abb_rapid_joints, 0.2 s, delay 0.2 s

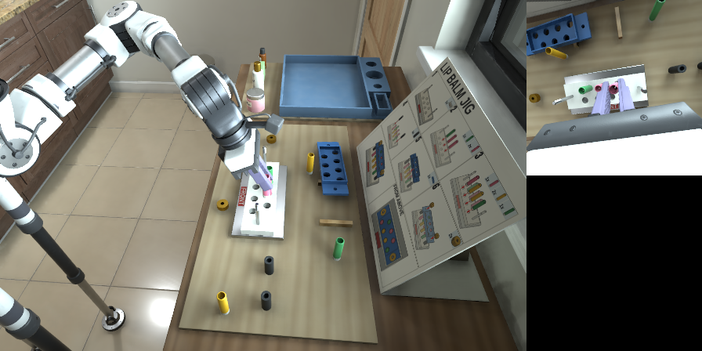R joints -35 107 82 118 93 76 -62, 699 -225 113, 38 -18 -91, -42 -91 1, 15. Torso joints 603. Camera 509 -675 612, 27 66 -70, 92 -40 -3
MoveAbsJ [-35.3,106.5,82.1,118.0,93.5,76.1,-61.6], vmax, fine, tool0;
g_MoveTo 14.8;
Set_torso [603.0];

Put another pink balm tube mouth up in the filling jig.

MoveAbsJ [-35.1,105.2,84.6,119.0,96.2,74.6,-62.8], vmax, fine, tool0;
g_MoveTo 9.5;
